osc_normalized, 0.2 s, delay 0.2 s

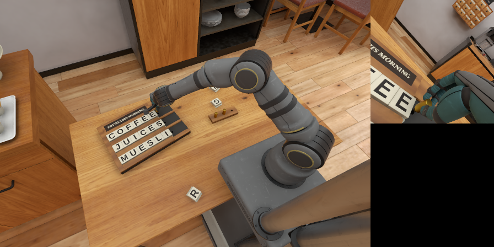R 534 296 68, 2 0 -100, 100 0 2, 7, tips 13 30 104, 21 50 105, 5 49 105. Base. Camera -30 415 794, 50 -23 -84, -42 -91 0

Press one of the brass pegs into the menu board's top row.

[-0.001, -0.002, -0.020, -0.002, 0.000, -0.014, 1.00, 0.000, 0.000, 0.000, 0.000, 0.000, 0.000, 0.000, 0.000, 0.000, 0.000, 0.000, 0.000]
